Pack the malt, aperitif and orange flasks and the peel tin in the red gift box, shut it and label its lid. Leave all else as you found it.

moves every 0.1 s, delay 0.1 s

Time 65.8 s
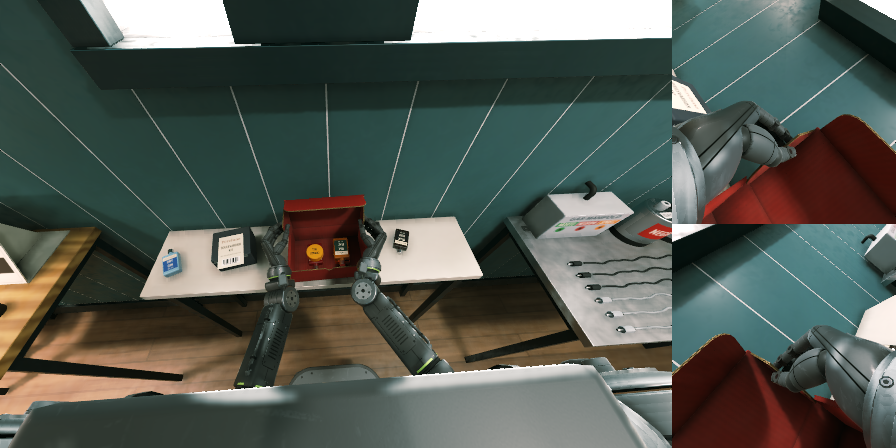C553 R523626351454483587589492545001t512531605i519544606m503546605r489544603l477545592e562625243 L466627347546475585589517457002t512468604i518454605m503452607r489455603l476450592e457624231 E496553

R499520480497499500500 L506519480495501499500e487499485
R499522480497499500500r501495498l500499500 L505521481495501499500m501511495r501505498l500501500
R499523482497499500500 L504523483495502499500
R500522485497498500500 L503523485495502499500
R501521488497498500500 L501521488495502499500
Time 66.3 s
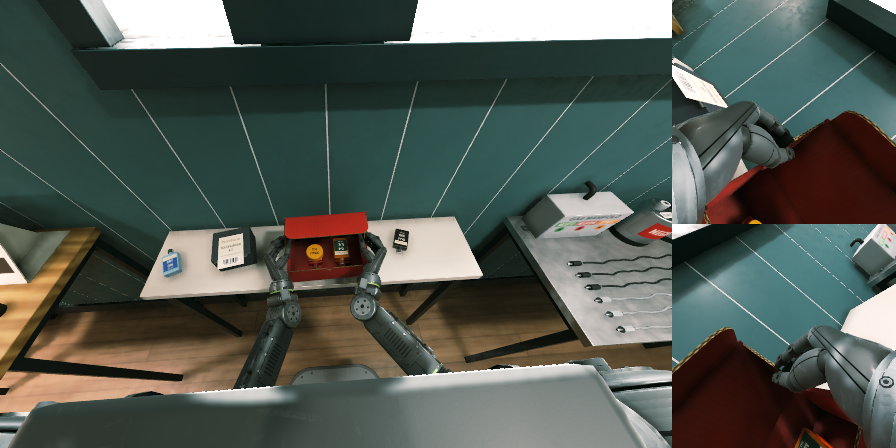C553 R524634343455486588589493545002t511531604i519545606m503546605r489543603l477544592e565624240 L467634339545479587589514457003t510468604i518453605m504451607r489453603l476451592e453624225 E496553

R501518490497498500500 L500518490496502499500t505490497l501501500
R501512494t503512496l500499500 L500512493497502499500
R500507496
Lt506487496r500504498
Rt503512496i498489495
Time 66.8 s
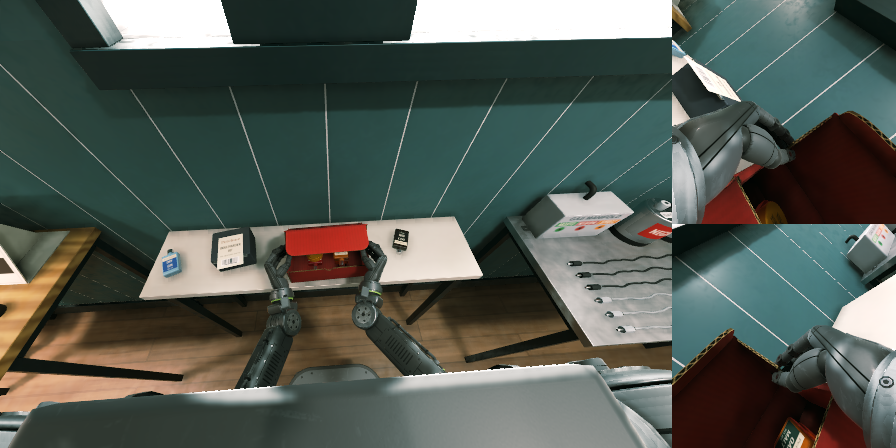C553 R524639340454488588589494546001t512531604i519545606m503545605r489543603l477543592e566624238 L467640336546482587589512456003t510470605i518454605m504453607r490455603l477452592e452624223 E496553

hold
hold
R500499499500500500500
Ri498489496l498500500
Lt506487496m500511494
Rl500499500
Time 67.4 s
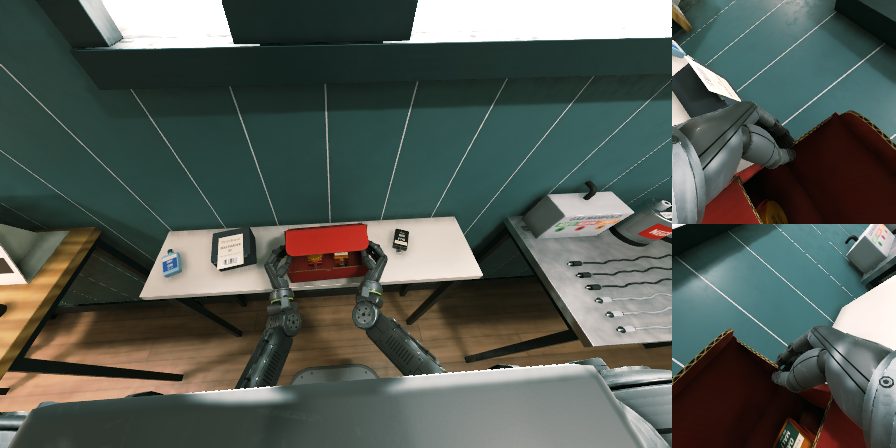C553 R525639340454488588589494546001t512531604i519544606m503545605r489543603l477543592e567624237 L467640336546482587589511456003t511470605i518455605m504453607r489455603l477452592e452624223 E496553

R500499499500500500500
hold
hold
Lt505487496i500504498m499509495
hold
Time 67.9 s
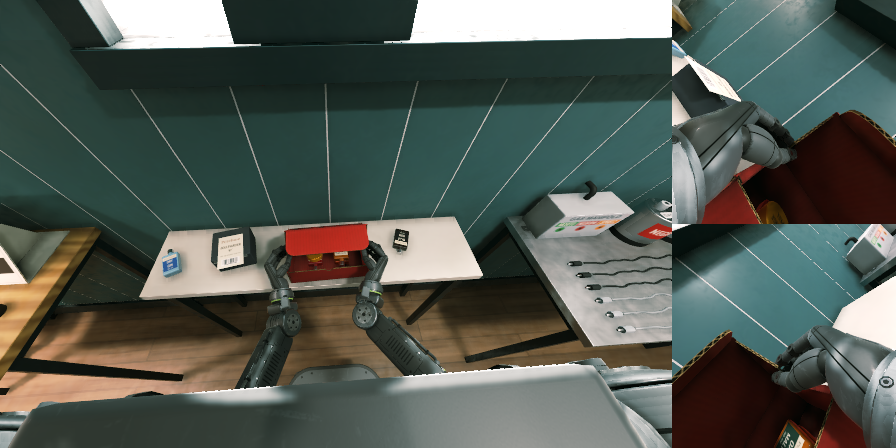C553 R525639340455487588589494545001t512531604i519544606m503545605r489543603l477542592e567624237 L467640336546482587589511456003t513470605i518455605m504453606r489455602l477452592e452624223 E496553

R499500499t502506498i499494498m500499499r501498499
Rt499500500i500499500m500499500r500499500
Rt500499500i500501500m500501500r500501500l500501500
Rt500499500i500502500m500502500r500502500l500502500
Rt500498500i500503500m500503500r500503500l500503500
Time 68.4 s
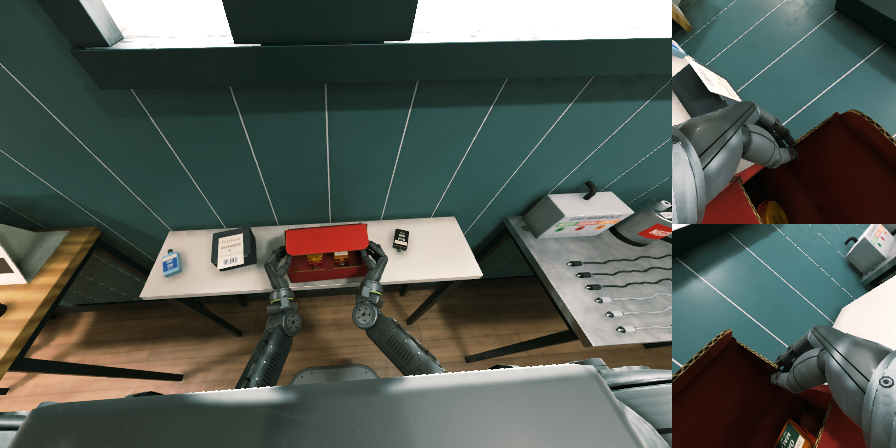C553 R525639340454488588589494545003t512529605i519545606m503545605r489543603l478542592e567624237 L467640336546482587589511456003t513470605i518455605m502453606r489455602l477452592e452624223 E496553

Rt500498500i500504500m500504500r500503500l500504500
Rt500492499i500512498m500509500r500512500l500511500
Rt501488500i500520498m500513501r500515499l499518500
Rt501484500i499528495m500514501r501517499l499519500
Ri499518498m500513500l500513500 Lt502487496i499503499m502510495
